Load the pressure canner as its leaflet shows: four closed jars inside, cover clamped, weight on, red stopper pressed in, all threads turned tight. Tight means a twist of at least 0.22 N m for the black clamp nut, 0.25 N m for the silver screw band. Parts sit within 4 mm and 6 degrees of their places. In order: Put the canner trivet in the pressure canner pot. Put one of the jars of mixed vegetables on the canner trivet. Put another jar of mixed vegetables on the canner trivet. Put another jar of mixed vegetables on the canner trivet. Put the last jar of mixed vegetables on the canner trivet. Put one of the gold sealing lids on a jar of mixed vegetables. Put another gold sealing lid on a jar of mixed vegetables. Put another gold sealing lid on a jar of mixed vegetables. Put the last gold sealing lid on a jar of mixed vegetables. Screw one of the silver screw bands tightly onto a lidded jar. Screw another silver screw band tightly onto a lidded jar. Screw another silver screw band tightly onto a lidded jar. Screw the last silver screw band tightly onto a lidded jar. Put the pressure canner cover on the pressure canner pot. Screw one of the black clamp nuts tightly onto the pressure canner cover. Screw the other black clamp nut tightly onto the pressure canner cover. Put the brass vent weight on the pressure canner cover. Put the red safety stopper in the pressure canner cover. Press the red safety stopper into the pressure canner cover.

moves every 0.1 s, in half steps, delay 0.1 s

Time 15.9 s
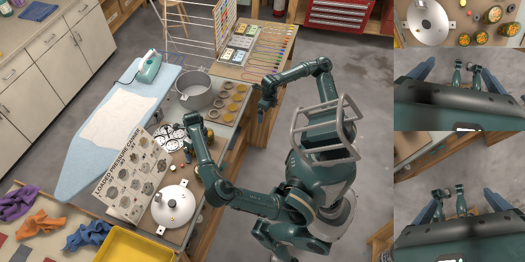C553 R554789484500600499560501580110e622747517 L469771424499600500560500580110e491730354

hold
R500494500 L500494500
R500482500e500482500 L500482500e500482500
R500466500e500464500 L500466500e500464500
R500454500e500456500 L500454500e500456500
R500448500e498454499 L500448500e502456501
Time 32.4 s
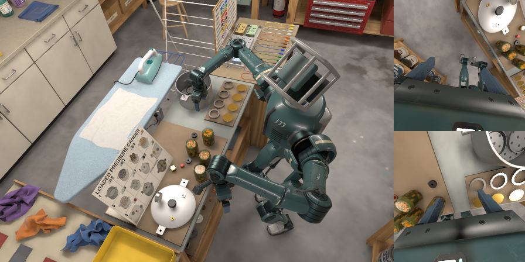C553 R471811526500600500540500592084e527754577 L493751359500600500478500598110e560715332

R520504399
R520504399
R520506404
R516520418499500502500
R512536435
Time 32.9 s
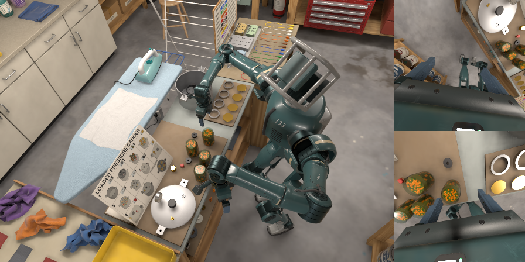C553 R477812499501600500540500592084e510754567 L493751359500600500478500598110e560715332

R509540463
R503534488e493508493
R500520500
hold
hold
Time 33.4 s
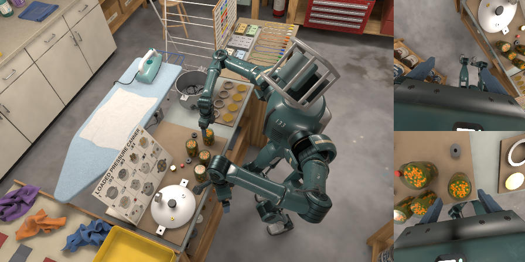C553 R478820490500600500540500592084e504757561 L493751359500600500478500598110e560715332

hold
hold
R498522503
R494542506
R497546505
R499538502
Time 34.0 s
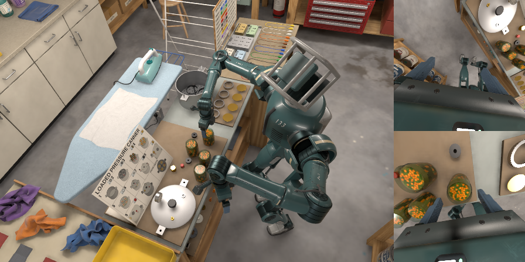C553 R478825491500600499540501592084e504759561 L493751359500600500478500598110e560715332

R500522500
hold
hold
R500500500500500500470
hold
hold
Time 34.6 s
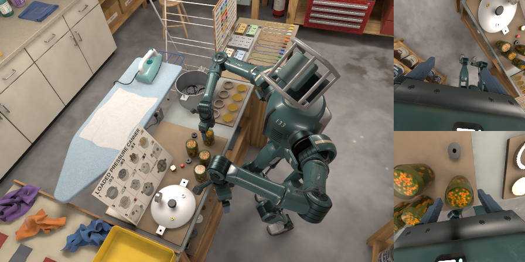C553 R478830491500600500540501592083e504761560 L493751359500600500478500598110e560715332

hold
hold
hold
hold
hold
R502474501500506500500
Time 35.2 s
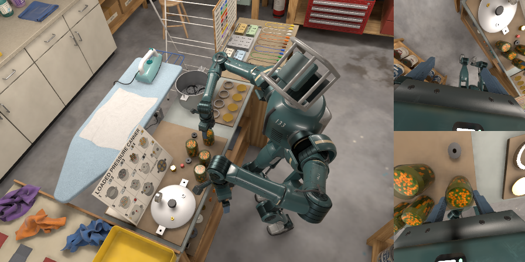C553 R478830491500600500540500592063e504761560 L493751359500600500478500598110e560715332

R502444501500512500500
R498412503500518500500
R496396510500524500500e509460512
R493398531500528500500e524460522
R487412555500528500500
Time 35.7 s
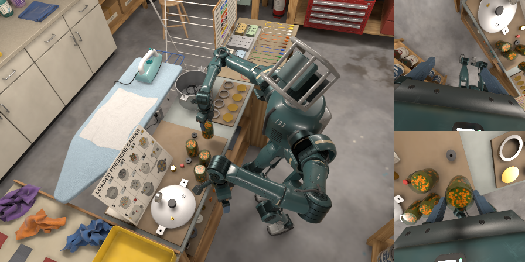C553 R477811493500600499554500584063e506755562 L493751359500600500478500598110e560715332

R481438580500528500500
R479460595500526500500
R478476604500524500500
R477482606502524501500
R477484606502524501500
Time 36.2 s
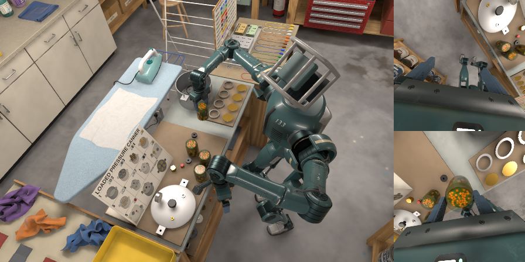C553 R472798517500600499573500568063e519751573 L493751359500600500478500598110e560715332

R476484603500524500500
R477484606500522500500
R477484606500522500500
R477484606502524501500
R477484606502524501500
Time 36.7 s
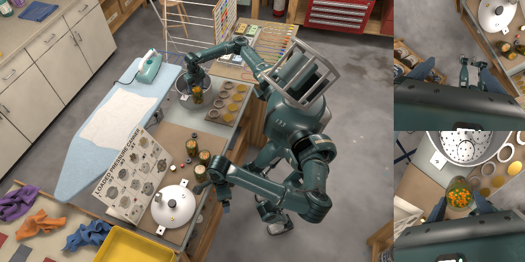C553 R465794546500600499587500550063e532752579 L493751359500600500478500598110e560715332

R477484606502524501500
R476482603500522500500
R476482603500522500500
R475482605502524501500
R475482605503524499500
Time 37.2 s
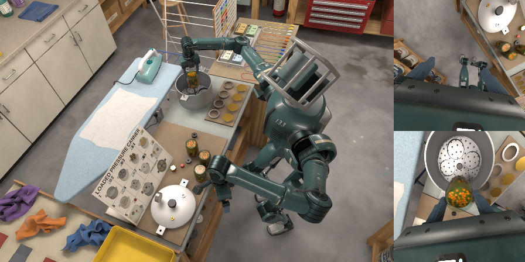C553 R459790575500600498595500530063e533752580 L493751359500600500478500598110e560715332

R476486603503522499500
R478506592502520501500
R481528576502516501500e467494482
R489538545500510500500e477496488
R492532516
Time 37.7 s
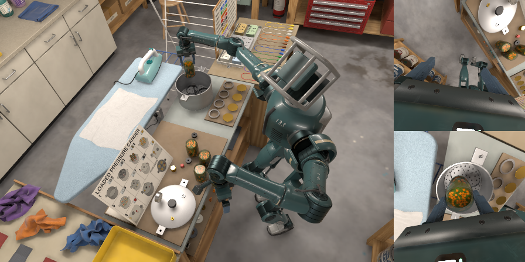C553 R454793599500600499599500511063e524751576 L493751359500600500478500598110e560715332

R496518502502500501500
hold
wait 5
R499496497
hold
hold
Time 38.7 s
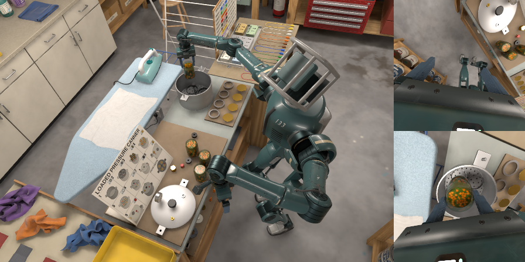C553 R453797600500600499599500511063e524751575 L493751359500600500478500598110e560715332

hold
R499516502
R498538503
R501556503
R502566501
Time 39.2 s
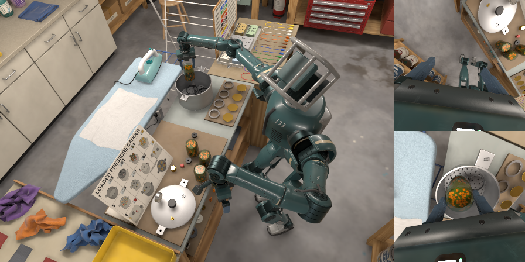C553 R452802600500600499599500511063e523752575 L493751359500600500478500598110e560715332

R503572499
R501570498
R501568498
R500562500
R500546500
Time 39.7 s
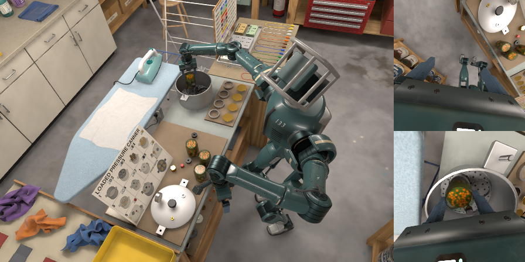C553 R453823600500600499599500511063e523757575 L493751359500600500478500598110e560715332

R501530498
R500516500
R500508500500500500513
hold
hold
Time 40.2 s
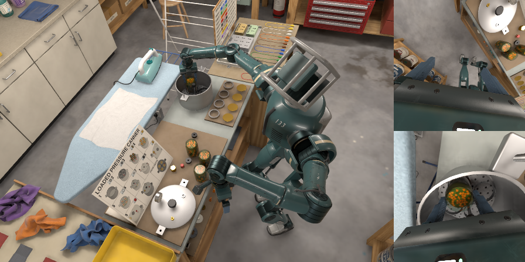C553 R452829600500600499599500511067e522759574 L493751359500600500478500598110e560715332

hold
hold
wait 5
R500474500
R500446496500500500508
R501426479
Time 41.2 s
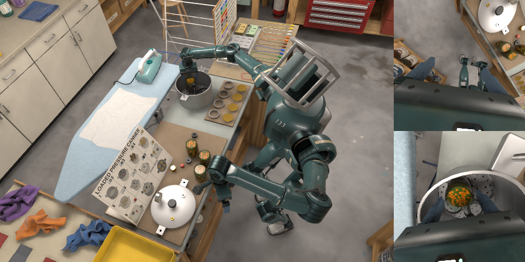C553 R452827600500600499599500511076e522758574 L493751359500600500478500598110e560715332

R501420456
R501434430
R500460408
R501482397
R503494393
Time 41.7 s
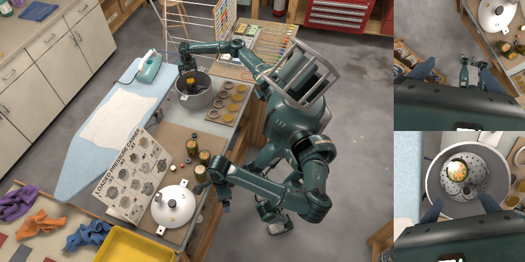C553 R453810586500600499599501511084e528754578 L493751359500600500478500598110e560715332

R503500393
R502500391
R499500391e481496493
R501500392e474494489
R501500392e468498487
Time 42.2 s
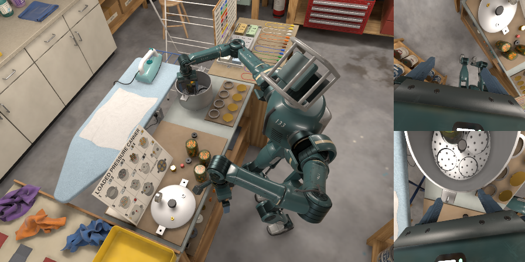C553 R453809557500600500599500511084e526754577 L493751359500600500478500598110e560715332

R502500395e464502482
R500498394e457500478
R501498392e454498471
R501498392e452498468
R501500392e449500461
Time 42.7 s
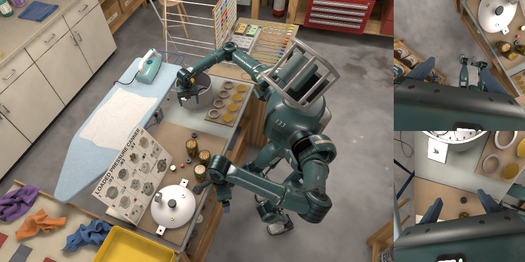C553 R454808527500600500599500511084e516754571 L493751359500600500478500598110e560715332

R500500394e448500456
R502500395e445500452
R502498395e447500446
R501498392499500502500e448498437
R500500394
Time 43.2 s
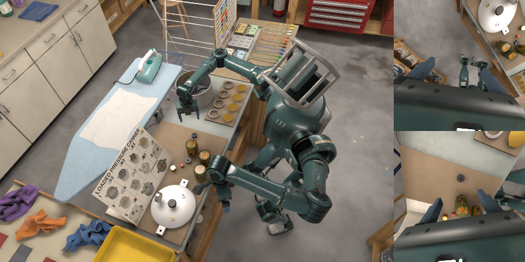C553 R455808498501600500599499511084e501754558 L493751359500600500478500598110e560715332

R500508398
R502532417
R501556442
R499556471
R501542491
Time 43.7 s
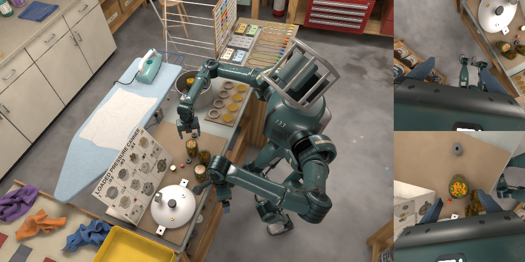C553 R455813475500600500599500511084e490757541 L493751359500600500478500598110e560715332

R501522498
hold
hold
hold
hold
R498522503
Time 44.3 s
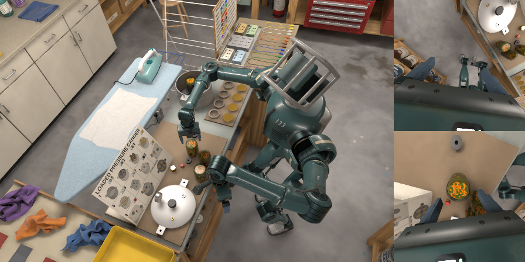C553 R455820472500600499599500511084e490759540 L493751359500600500478500598110e560715332

R495542504
R495546504
R499536502
R502520501
R500506500
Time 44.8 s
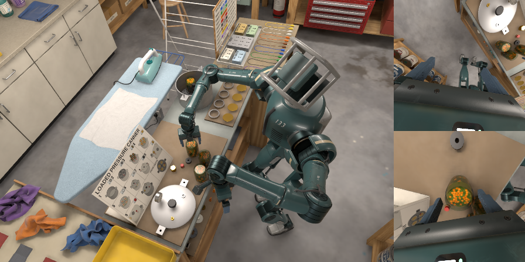C553 R455830473500600500599500511084e490763539 L493751359500600500478500598110e560715332

hold
R500500500500500500470
hold
hold
hold
hold
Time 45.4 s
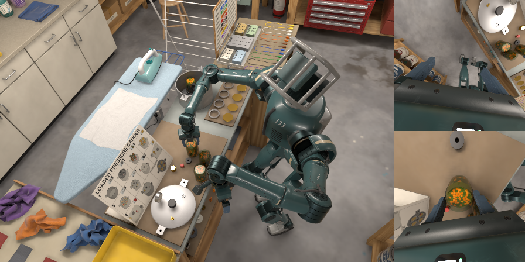C553 R454830473500600499599500511063e490763539 L493751359500600500478500598110e560715332

hold
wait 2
R500474500500504500500
R500444504500510500500
R496418518500518500500
R497408538500522500500
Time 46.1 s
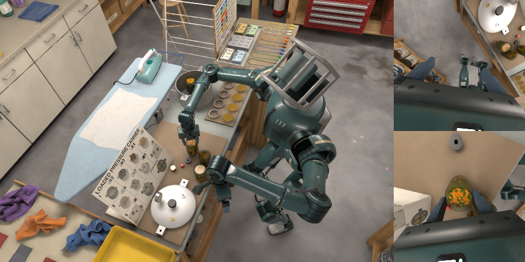C553 R454824474500600500600500507063e490761540 L493751359500600500478500598110e560715332

R493418564500524500500
R492438585500524500500e532470558
R492454596500522500500e544476562
R490462600500520500500e544486558
R491464601500520500500e544488551
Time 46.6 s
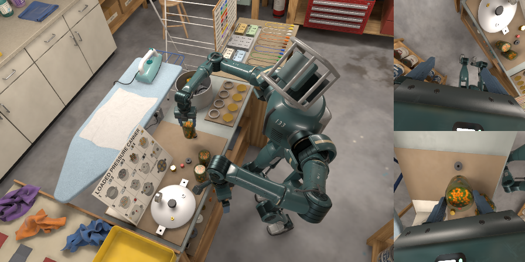C553 R453806492500600499599500486063e498753553 L493751359500600500478500598110e560715332

R489462601502520501500
R491462601502520501500
R490462600500522500500
R491462601500522500500
R491462601500520500500
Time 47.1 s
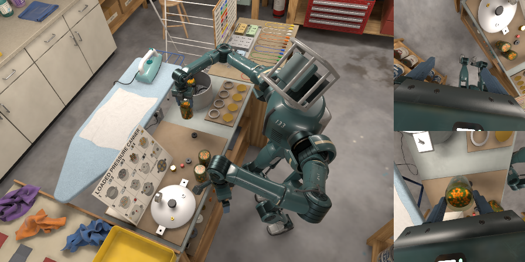C553 R450796520500600499594500467063e509751566 L493751359500600500478500598110e560715332

R490462600500520500500
R490464600500520500500
R490464602503520499500
R490462602503520499500
R490462600502522501500e505484503
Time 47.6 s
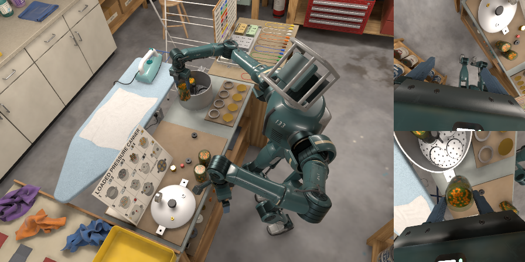C553 R447787548501600499586499449063e517750571 L493751359500600500478500598110e560715332

R490468600500522500500
R490488600500520500500
R490514592502518501500
R492546566502514501500
R497570536
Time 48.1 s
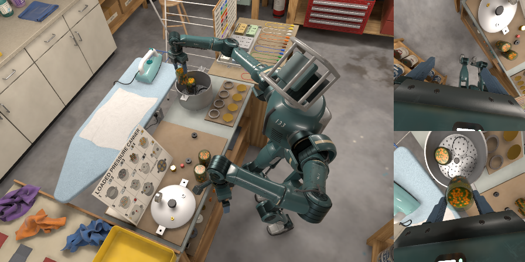C553 R444782575500600499575499434063e517747571 L493751359500600500478500598110e560715332

R499566513
R501544503
R501520498
R501504498500502500500
hold
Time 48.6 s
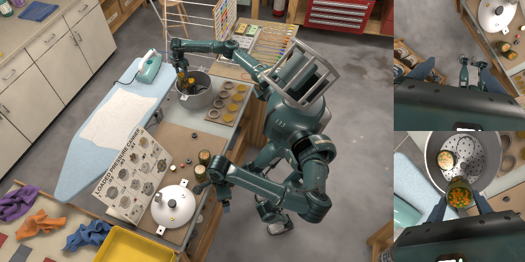C553 R444797580500600499573499431063e518751572 L493751359500600500478500598110e560715332

R499496497500500500500
hold
hold
hold
R500518500
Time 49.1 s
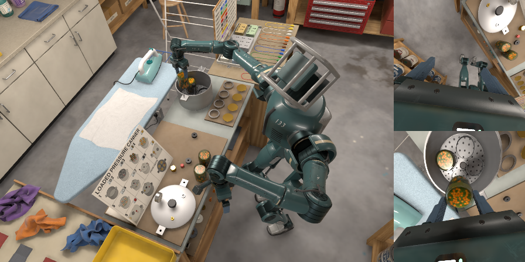C553 R444797580500600499572499431063e518751572 L493751359500600500478500598110e560715332

R502540501
R503558502
R502566501
R500570500
R500570500
